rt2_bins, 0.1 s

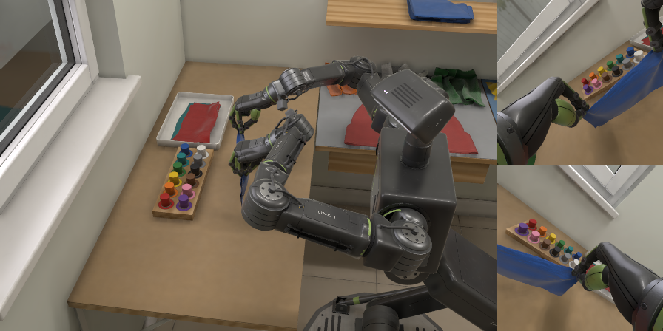R 499 -267 165, 24 5 -97, 97 8 25, 0, tips 13 46 121, 23 44 123, 5 57 124, -10 43 56, -22 42 51. L 455 -70 162, 23 -2 -97, -97 -7 -23, 0, tips 13 -39 123, 25 -44 124, 6 -52 122, -11 -43 56, -22 -42 51. Base. Camera 206 1119 1141, 15 -77 -62, -98 -19 -1

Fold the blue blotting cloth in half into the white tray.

0 129 127 127 128 128 128 255 128 128 128 128 128 128 128 128 128 128 128 128 128 128 128 129 127 128 128 128 128 255 128 128 128 128 128 128 128 128 128 128 128 128 128 128 128 142 112 122
